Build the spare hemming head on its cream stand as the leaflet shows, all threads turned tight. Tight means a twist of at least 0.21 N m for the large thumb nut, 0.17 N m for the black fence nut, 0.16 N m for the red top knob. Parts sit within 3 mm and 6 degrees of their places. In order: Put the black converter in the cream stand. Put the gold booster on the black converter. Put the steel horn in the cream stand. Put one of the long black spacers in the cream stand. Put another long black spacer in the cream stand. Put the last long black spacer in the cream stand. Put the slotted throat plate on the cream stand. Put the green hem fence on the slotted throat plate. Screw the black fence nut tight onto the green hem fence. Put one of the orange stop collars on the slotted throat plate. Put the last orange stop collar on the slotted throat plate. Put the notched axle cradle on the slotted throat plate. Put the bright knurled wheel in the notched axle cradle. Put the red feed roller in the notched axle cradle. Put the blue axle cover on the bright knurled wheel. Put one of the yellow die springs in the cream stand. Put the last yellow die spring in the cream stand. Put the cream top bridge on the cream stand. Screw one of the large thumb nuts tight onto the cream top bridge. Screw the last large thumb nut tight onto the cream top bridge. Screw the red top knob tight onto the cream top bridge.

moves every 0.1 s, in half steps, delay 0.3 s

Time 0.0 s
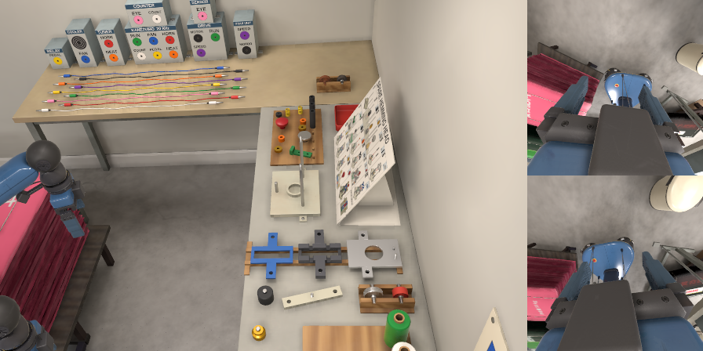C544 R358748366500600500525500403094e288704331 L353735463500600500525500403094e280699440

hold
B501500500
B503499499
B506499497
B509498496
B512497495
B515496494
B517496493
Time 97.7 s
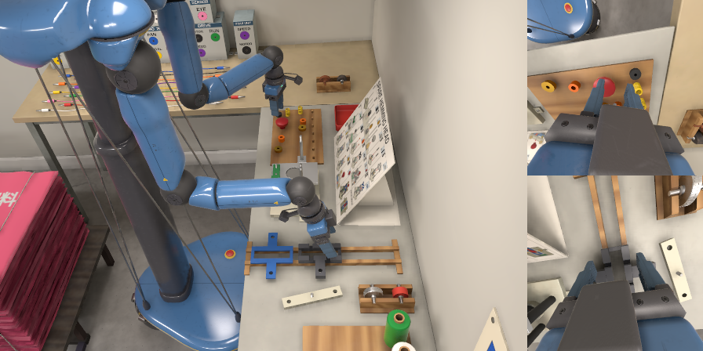C544 R522778464534594498494500400074e422720474 L488778627500600499535501594038e422720580

L502500504
hold
hold
L500514500
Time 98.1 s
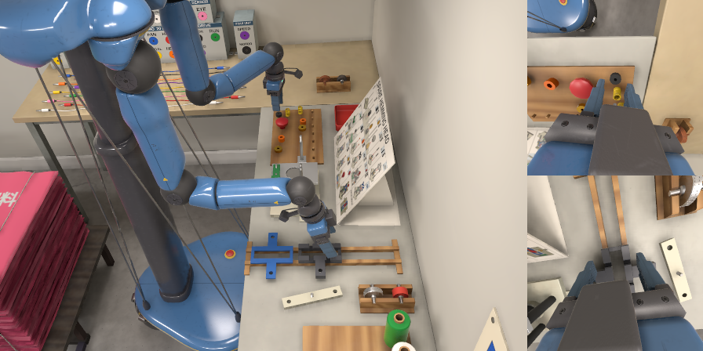C544 R522778464534594498494500400074e422720474 L488780636500600499526501597038e427720584

L500530500500502500500
L500538500
L500538500
L500532500
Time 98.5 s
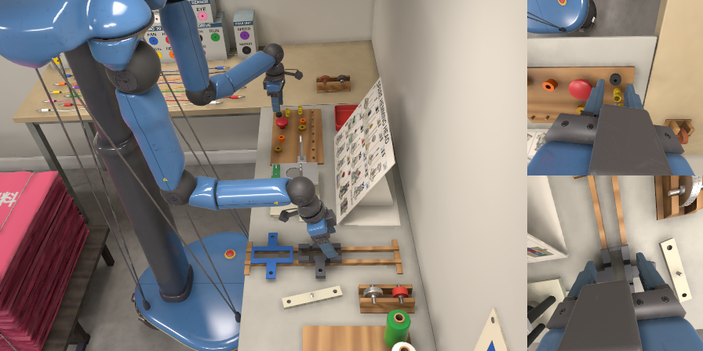C544 R522778464534594498494500400074e422720474 L488782636500600500526500597038e427720584

L500524500
L500514500
hold
hold
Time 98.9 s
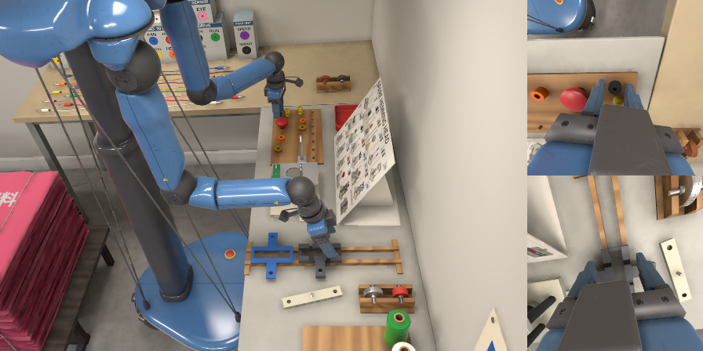C544 R522778464534594498494500400074e422720474 L488790636500600500527500596038e428720585

hold
L500498500500500500474
hold
L500500500
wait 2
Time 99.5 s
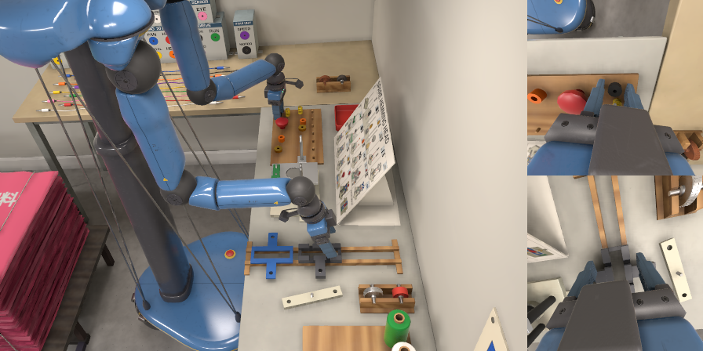C544 R522778464534594498494500400074e422720474 L488791636500600500527500596038e428720585

hold
L500490500
L500474500500502500500
L500460492500504500500
L497452478500508500500
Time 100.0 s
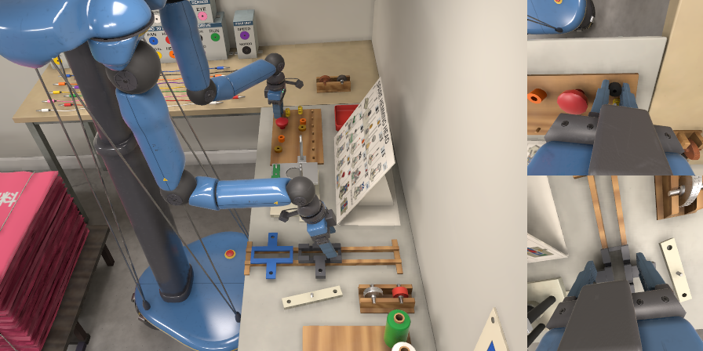C544 R522778464534594498494500400074e422720474 L488791636500600500527500596023e428720585

L496452452500514500500
L497458424500518500500
L496466406500522500500
L496472398500524500500
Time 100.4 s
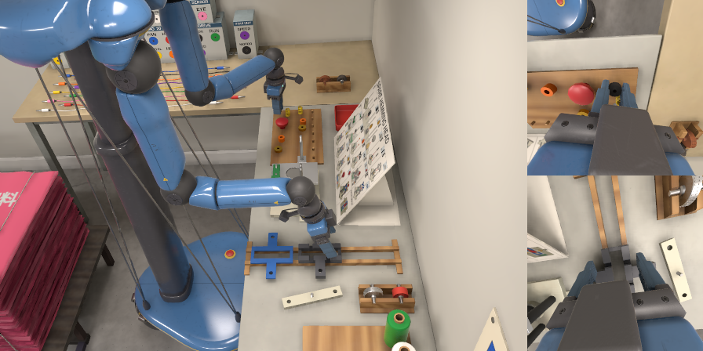C544 R522778464534594498494500400074e422720474 L488783634500600500530500595023e426721583

L495476396498522500500
L495478396498522500500
L495478396498524500500
L495478396498524500500
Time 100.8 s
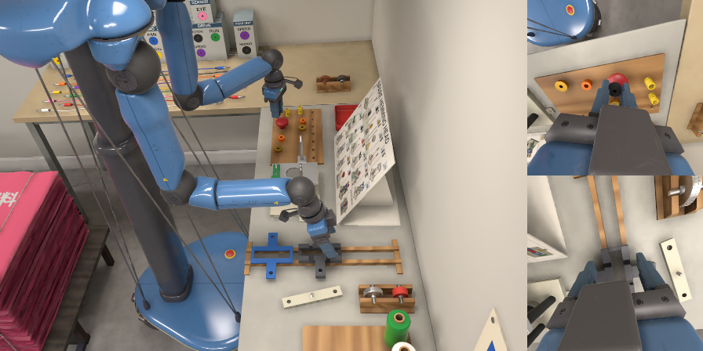C544 R522778464534594498494500400074e422720474 L487775614500600501545499589023e416720578

L495480396498522500500
L495480396498522500500
L495478396498524502500
L495478396498524502500
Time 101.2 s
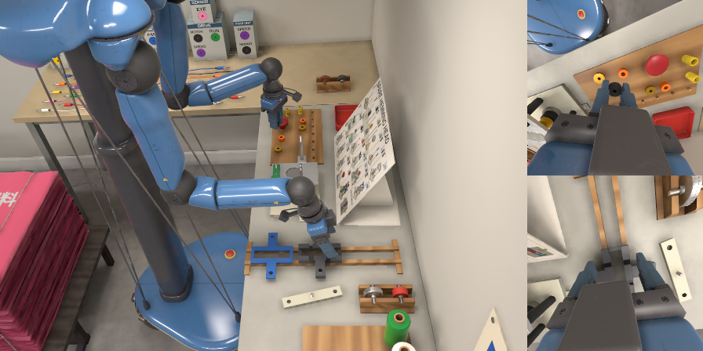C544 R522778464534594498494500400074e422720474 L486770592500600501560499580023e407719579

L497478396498522500500
L497478394498522500500
L495478396498522500500
L496480398498522500500
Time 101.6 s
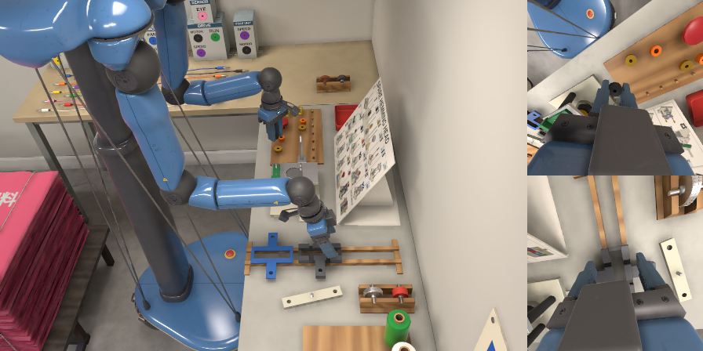C544 R522778464534594498494500400074e422720474 L485765569500600501573500569023e408719586

L498486414498518500500
L499494438498514502500
L498498464
L499500486500502500500
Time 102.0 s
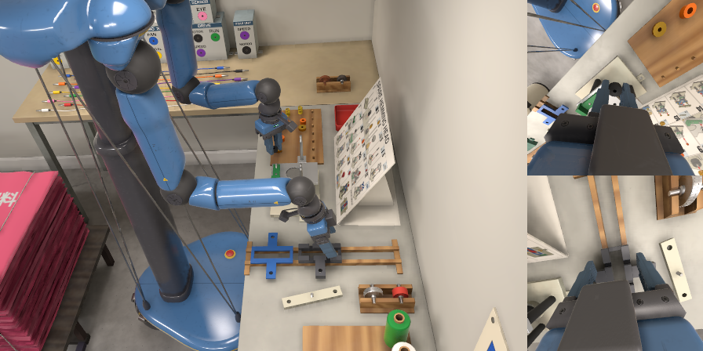C544 R522778464534594498494500400074e422720474 L484761547500600501583499556023e417720587

hold
hold
L504500496
L506500490
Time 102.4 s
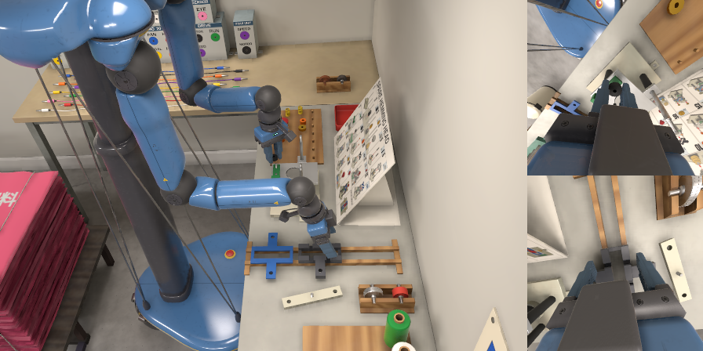C544 R522778463534594498494500400074e422720474 L484760538500600500586500550023e422720584

L506502490
L506506494
L502508496
L500508498
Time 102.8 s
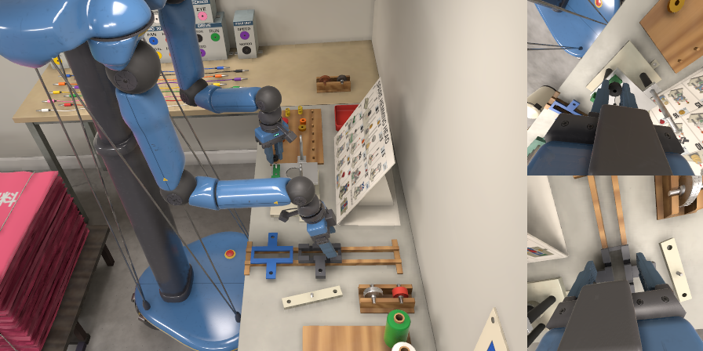C544 R522778464534594498494500400074e422720474 L484760537500600500587500550023e423720584

L500510500
L500510502
hold
L500502500
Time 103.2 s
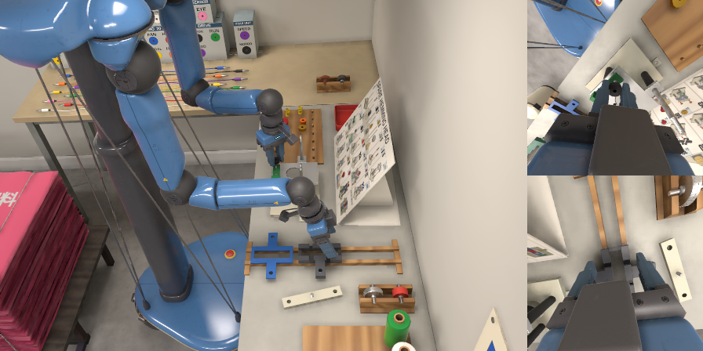C544 R522778464534594498494500400074e422720474 L485761536500600500587500550023e423721583

hold
hold
L498504500
L498508500
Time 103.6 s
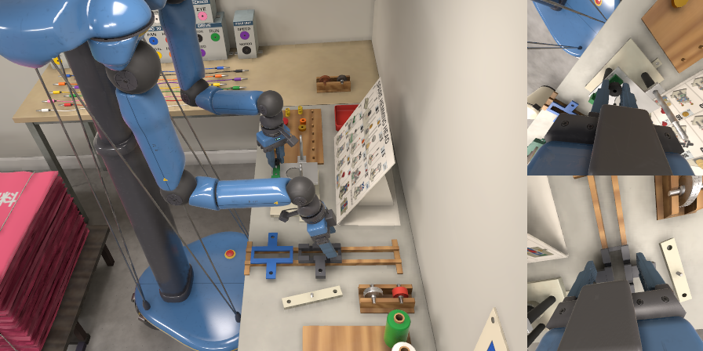C544 R522778464534594498494500400074e422720474 L485763536500600500587500550023e423720584

L500510500
L500510500
L500506500
L500502500500508500500
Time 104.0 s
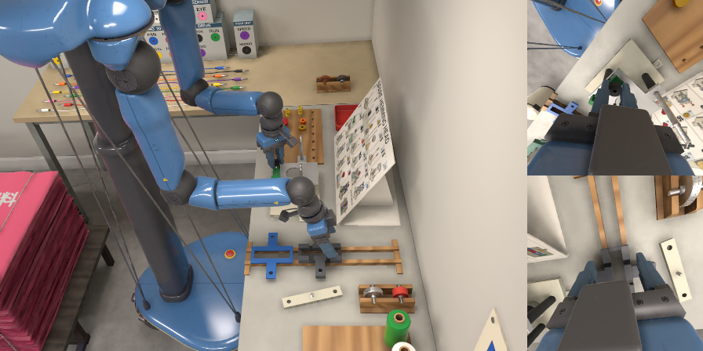C544 R522778464534594498494500400074e422720474 L485764536500600500587500550023e423720584

L500502500500550500500
L500502500500592500500
L500502500500612500500
L500502500500616500500
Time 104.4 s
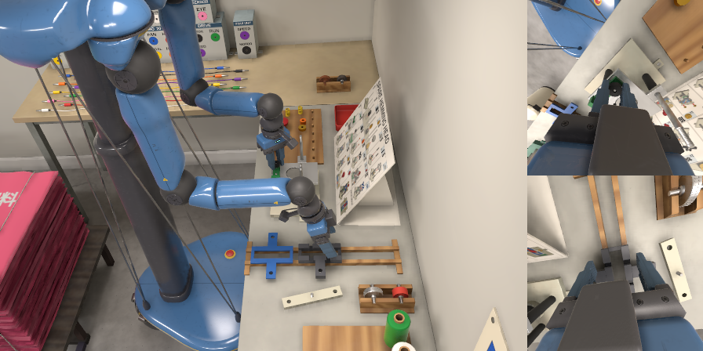C544 R522778464534594498494500400074e422720474 L485765536500600500588500548023e423720584

L500502500500616500500
L500502500500616500500
L500502500500618500500
L500502500500618500500
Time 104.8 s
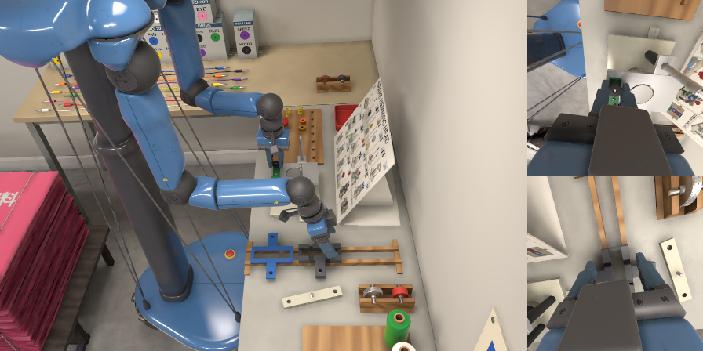C544 R522778464534594498494500400074e422720474 L485765536500600500597500474023e422720584

L500502500500616502500
L500502500500616502500
L500502500500618500500
L500502500500618500500
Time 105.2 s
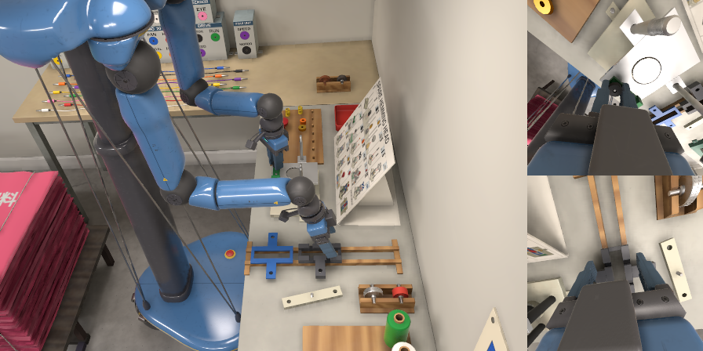C544 R522778464534594498494500400074e422720474 L485765536500600500542500409023e422720584

L500502500500616500500
L500502500500616500500
L500502500500618500500
L500502500500618500500
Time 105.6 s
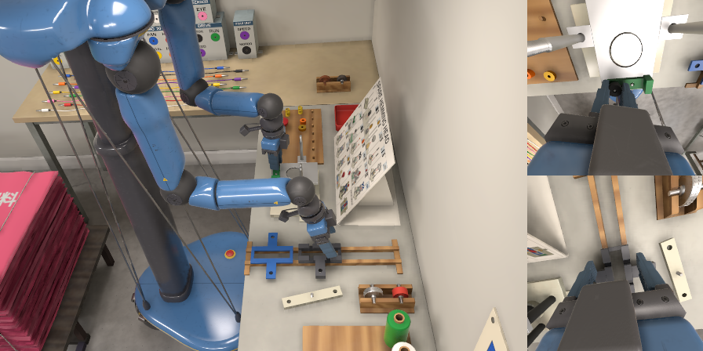C544 R522778464534594498494500400074e422720474 L485765536500600500457500410023e423720584

L500502500500616500500
L500502500500616500500
L500502500500616500500
L500502500500616500500
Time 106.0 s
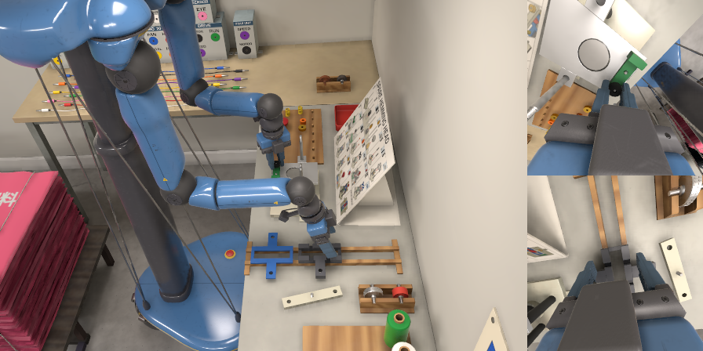C544 R522778464534594498494500400074e422720474 L485765536500600500403500475023e422720584

L500502500500618500500
L500502500500618500500
L500502500500616500500
L500502500500616500500
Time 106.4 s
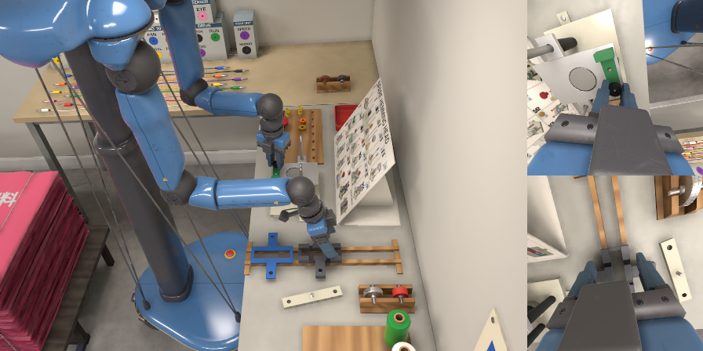C544 R522778464534594498494500400074e422720474 L485765536500600500418500558023e422720584

L500502500500618500500
L500502500500610500500
L500502500500568500500
hold
